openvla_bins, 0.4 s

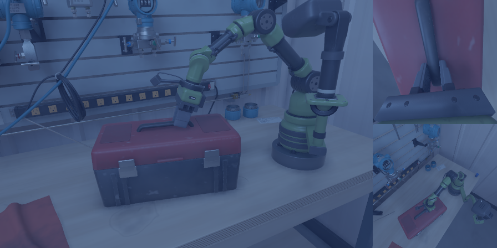R -18 -9 726, -30 90 31, -17 -37 92, 22. Camera 449, -4 -93 -36

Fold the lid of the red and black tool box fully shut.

107 120 150 127 91 115 0
